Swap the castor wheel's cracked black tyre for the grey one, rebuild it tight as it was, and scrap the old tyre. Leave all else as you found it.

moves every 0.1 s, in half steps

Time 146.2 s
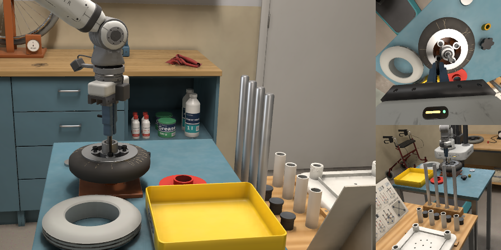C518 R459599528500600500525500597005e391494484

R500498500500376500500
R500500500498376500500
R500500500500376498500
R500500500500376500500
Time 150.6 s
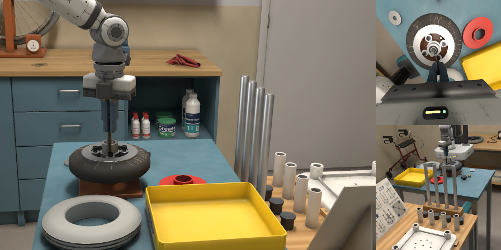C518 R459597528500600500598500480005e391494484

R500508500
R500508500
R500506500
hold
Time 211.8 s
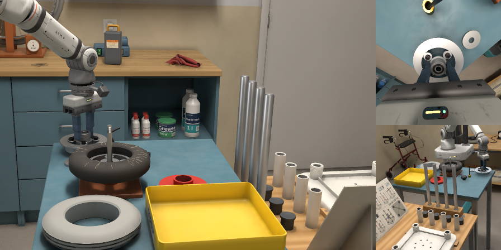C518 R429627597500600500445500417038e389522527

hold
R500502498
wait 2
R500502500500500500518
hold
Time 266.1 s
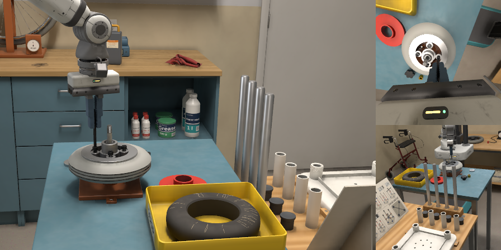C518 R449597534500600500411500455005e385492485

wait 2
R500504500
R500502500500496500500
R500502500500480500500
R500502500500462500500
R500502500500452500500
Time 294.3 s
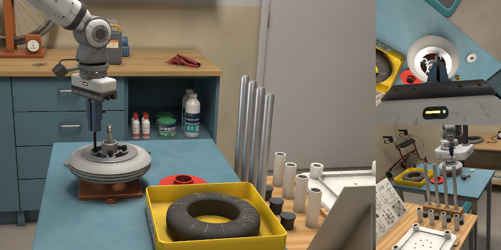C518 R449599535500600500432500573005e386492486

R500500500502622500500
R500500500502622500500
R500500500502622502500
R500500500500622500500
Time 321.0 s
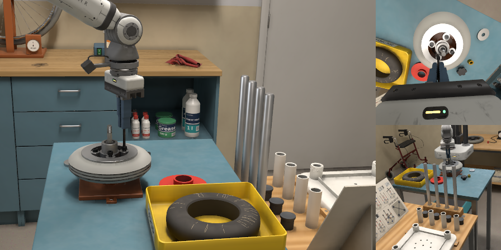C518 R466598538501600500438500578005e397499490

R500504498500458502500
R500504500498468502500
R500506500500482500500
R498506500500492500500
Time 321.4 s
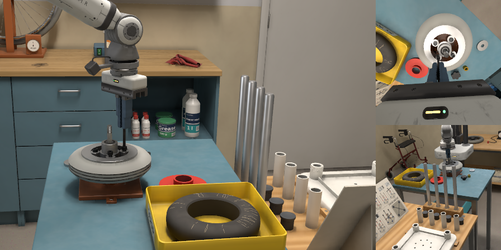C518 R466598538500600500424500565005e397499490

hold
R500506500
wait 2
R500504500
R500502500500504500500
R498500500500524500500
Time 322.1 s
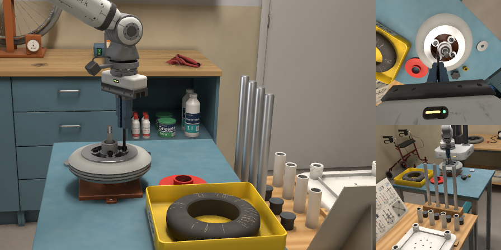C518 R466598538500600500424500565005e397499490

R498500500500544500500
R500500500500556502500
R500500500500558502500
R500500500500558502500
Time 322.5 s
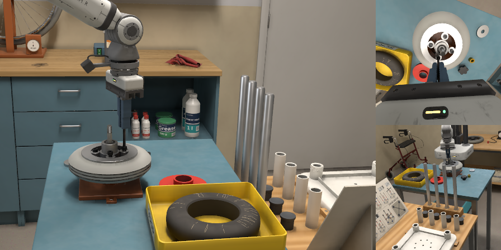C518 R466598538500600500451500587005e397499490

R498500500500556500500
R498502500500556500500
R498502500500556500500
R498502500500556502500
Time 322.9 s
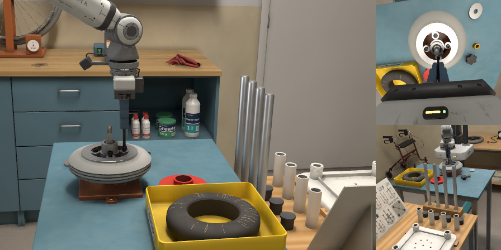C518 R466598538500600500490500599005e397499490

R500502500500556502500
R498502500500558502500
R498502500500556500500
R498502500500546500500
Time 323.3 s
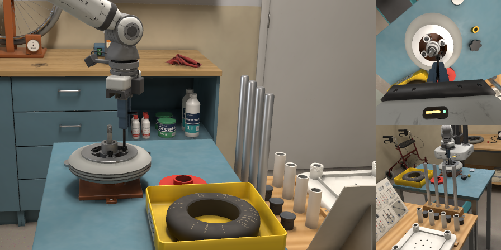C518 R466598538500600500530500595005e397499490

R498504500500534500500
R498504500500518502500
hold
R498506500
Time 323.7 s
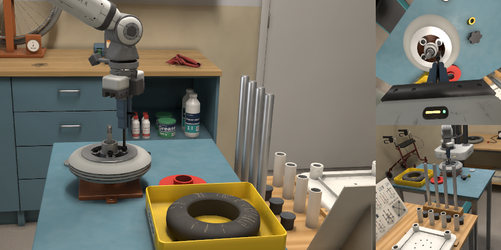C518 R466598538500600500545500589005e397499490

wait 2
R498502500
R498500500500496502500
R498500500500480502500
R498500500500462500500
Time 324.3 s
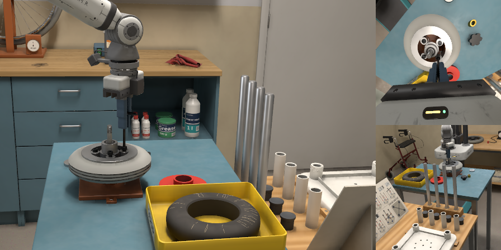C518 R466598538500600500537500593005e397499490

R498500500500452500500
R498500500500450502500
R498500500500450502500
R498502500500452502500
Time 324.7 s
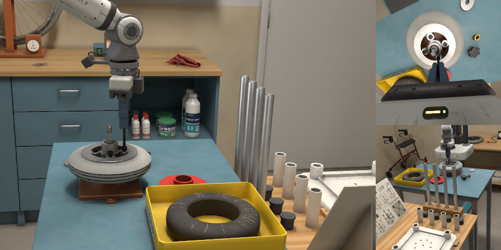C518 R466598538500600500502500600005e397499490

R498504500500458500500
R498504500500468502500
R498506500500482502500
R500506500
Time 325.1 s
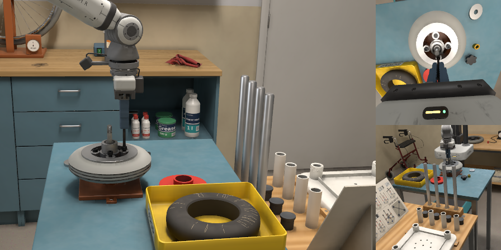C518 R466598538500600500483500599005e397499490

hold
hold
hold
R498504500500500500500
R498500500500504500500
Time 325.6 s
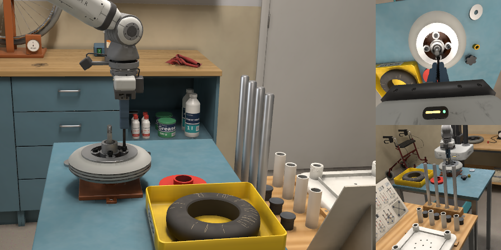C518 R466598538500600500483500599005e397499490

R498500500500524500500
R498500500500544502500
R500500500500554502500
R500500500500558502500
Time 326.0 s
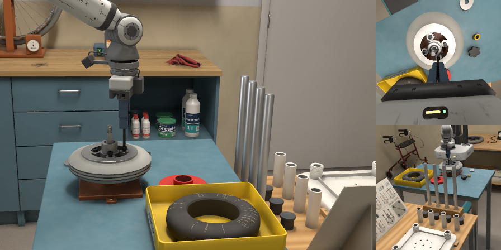C518 R466598538500600500513500599005e397499490

R498500500500558500500
R498500500500558500500
R498500500500556500500
R500500500500556502500
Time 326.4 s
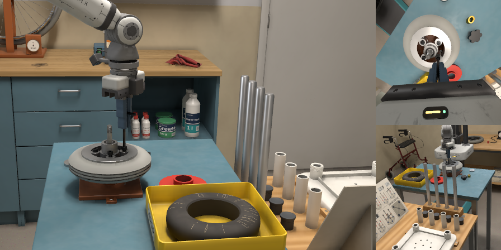C518 R466598538500600499552500586005e397499490

R500500500502556502500
R498500500502556500500
R498500500500556500500
R498502500500556500500
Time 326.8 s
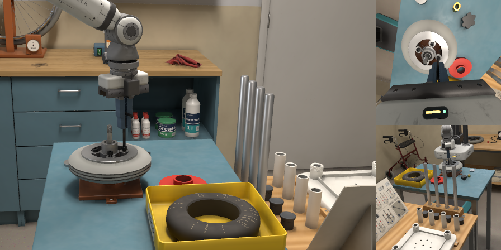C518 R466598538500600500581500558005e397499490

R500502500500546502500
R500504500500534500500
R500504500500518500500
R498506500
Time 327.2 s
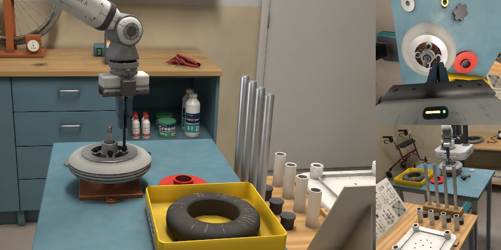C518 R466598538500600500592500540005e397499490

hold
hold
R500506500500500502500
hold
hold
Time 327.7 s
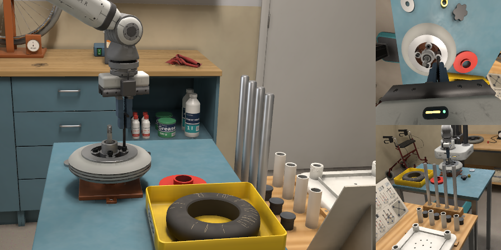C518 R466598538500600500592500540005e397499490

hold
R498504500
R498502500500494500500
R498502500500478500500
R498502500500462502500
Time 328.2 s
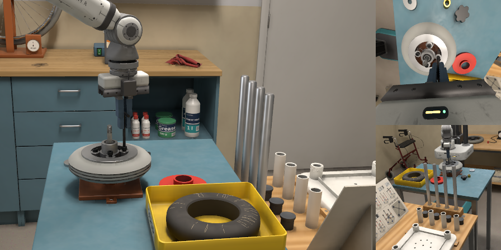C518 R466598538501600500589500545005e397499490

R500502500500452502500
R500502500500450502500
R498502500500450500500
R498504500500450500500
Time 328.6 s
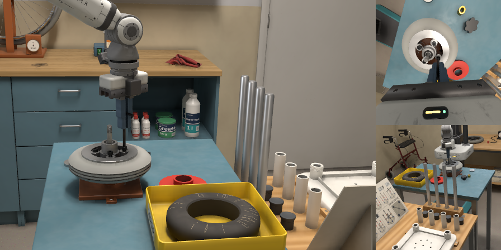C518 R466598538500600500567500574005e397499490

R498504500500456500500
R500504500500466502500
R500506500500480502500
hold
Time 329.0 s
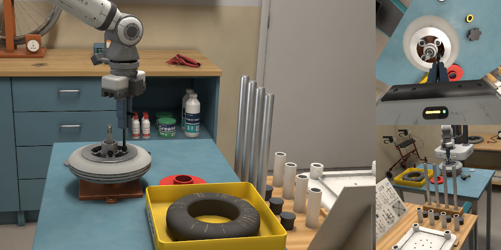C518 R466598538500600500551500586005e397499490

hold
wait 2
R498506500500538500500
R498504500500578500500
R500504500500598502500
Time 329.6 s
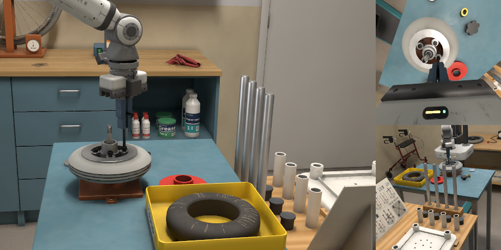C518 R466598538501600500571500570005e397499490

R500502500500600502500
R500502500500600502500
R500502500500600500500
R500500500500600500500
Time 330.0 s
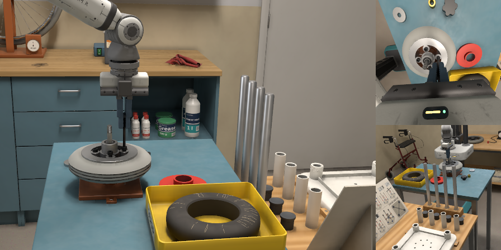C518 R466598538500600500600500507005e397499490

R500500500500602500500
R500498500500602500500
R500496500500594500500
R500490500500560500500
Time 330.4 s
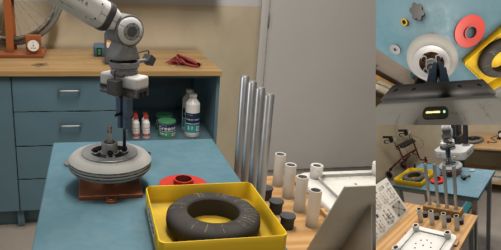C518 R466598538500600500580500440005e397499490

R500484500500516500500
R500486500500454500500
R500494500500406500500
R500500500500382500500
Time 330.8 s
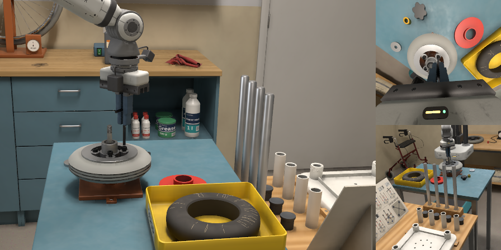C518 R466596538500600500587500451005e397499490

R498500500500378500500
R498500500500376500500
R500500500500376500500
R500500500500378500500
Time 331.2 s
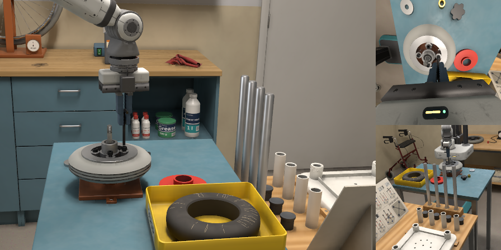C518 R466596538500600499589500545005e396499490

R500500498500378500500
R500500498500376500500
R500500500500376500500
R500500500500376500500
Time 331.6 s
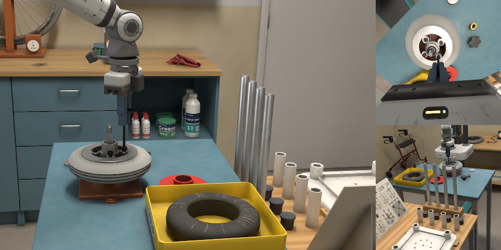C518 R466596538500600500523500597005e396499490

R500500500500376500500
R500498500500376500500
R500498500500378500500
R500500500500378500500
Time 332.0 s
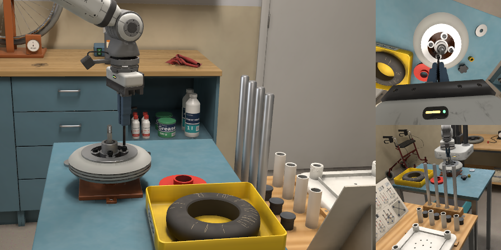C518 R466596538500600500440500580005e396499490

R500500500500376500500
R500500500500376500500
R498500500500376498500
R498500500500376498500
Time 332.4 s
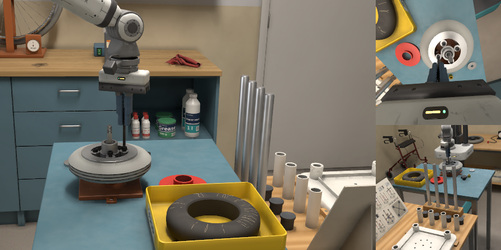C518 R466596538500600500400500504005e396499490

R500498500500376500500
R500498500500376500500
R500500498500376500500
R500500498500376498500
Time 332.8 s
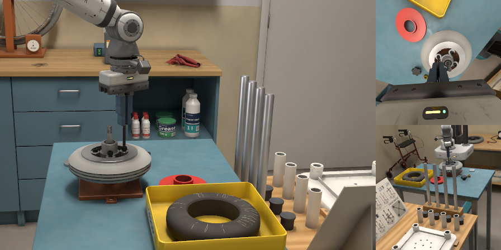C518 R466596538500600500433500426005e396499490

R500500500500386500500
R500502500500426500500
R500504500500470500500
R500508500
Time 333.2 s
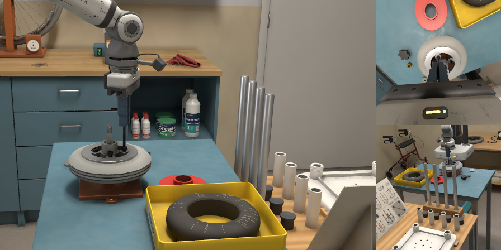C518 R466596538500600500482500402005e397499490

R500508500
R500506500500500500500
hold
hold
hold
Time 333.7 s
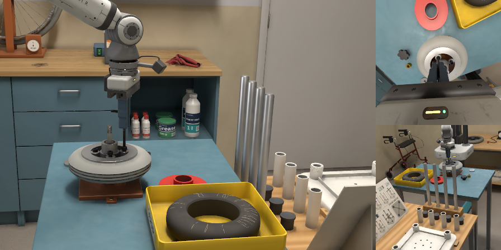C518 R466598538500600500482500402005e397499490

R500500500500548500500
R500500500500598500500
R500500500500622500500
R498500500500622500500
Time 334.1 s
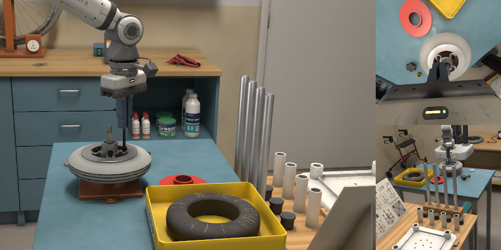C518 R466598538500600500434500425005e397499490

R498500500500622500500
R498500500500624500500
R500500500500624502500
R500500500500624502500
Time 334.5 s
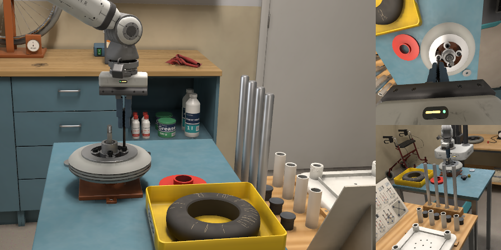C518 R466598538500600500400500503005e397499490

R498500500500624502500
R498500500500624500500
R498500498500622500500
R498500498500622502500
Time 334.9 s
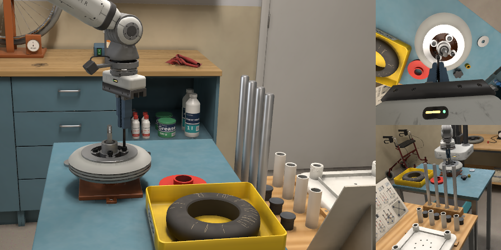C518 R466598538500600500438501579005e397499490

R498500500500624502500
R498500500500624502500
R498500500500624500500
R498500500500624500500
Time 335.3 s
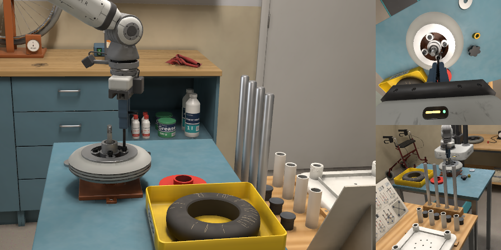C518 R466598538500600500521500598005e397499490

R498500500500624502500
R498500500502624502500
R498500500502624502500
R498500500500624500500
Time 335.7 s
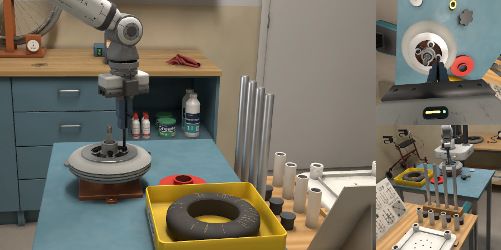C518 R466598538500600500589500546005e397499490

R498500500500624502500
R498500500500624502500
R498500500502624500500
R498498500500616500500
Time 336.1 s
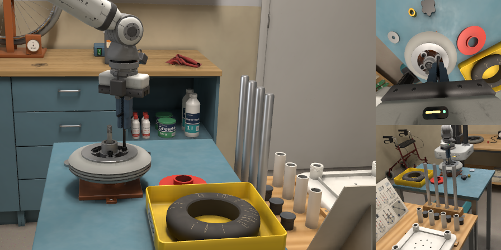C518 R466598538500600500592500460005e397499490

R498492500500574500500
R500486500500522502500
R500486500500456502500
R500494500500406500500
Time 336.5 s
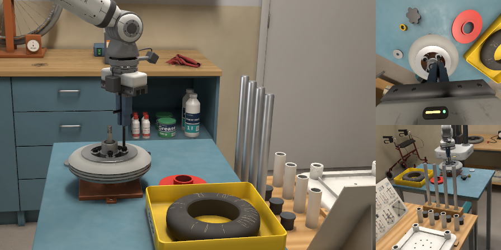C518 R466596538500600500582500443005e397499490

R500500500500382500500
R500500500500378500500
R500498500500378500500
R500500500500376500500
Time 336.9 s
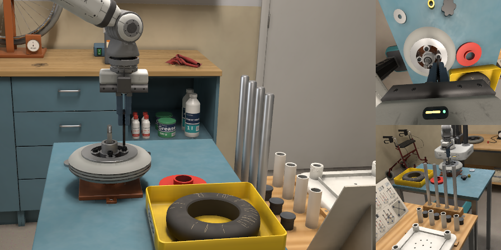C518 R466596538500600499597500524005e396499490

R500500500500376500500
R500500498500376500500
R500500500500378500500
R498498500500378500500
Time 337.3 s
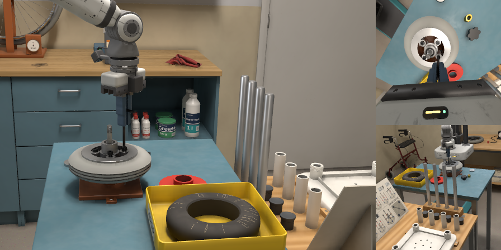C518 R466596538500600500544500590005e396499490

R498500500500376500500
R500500500500376500500
R500500500500376500500
R500498500500376500500
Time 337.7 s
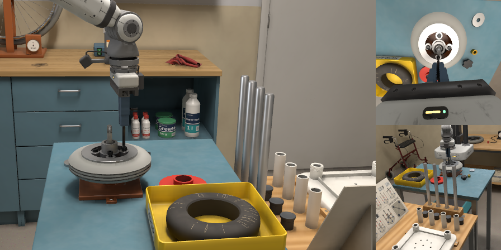C518 R466596538500600500458500591005e396499490

R500498498500376500500
R500500498500376500500
R500500500500376500500
R500500500500378498500
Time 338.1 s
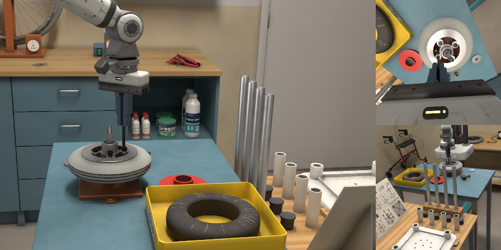C518 R466596538499600500403499526005e396499490

R500500500500378498500
R500500500500376500500
R500500500500376500500
R500500500500376500500
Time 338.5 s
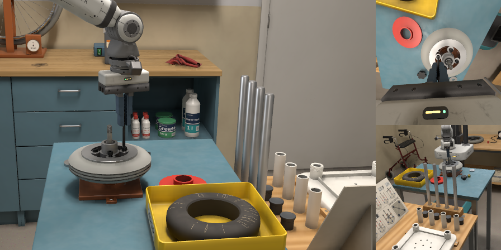C518 R466596538500600500418500442005e397499490

R500498500500376498500
R500498500500384498500
R500502500500426500500
R500504500500470500500
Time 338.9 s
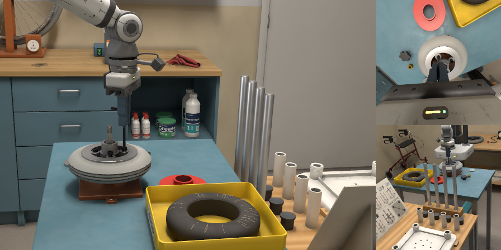C518 R466596538500600500480500402005e396499490

R500508500
R498508500
R498506498
hold
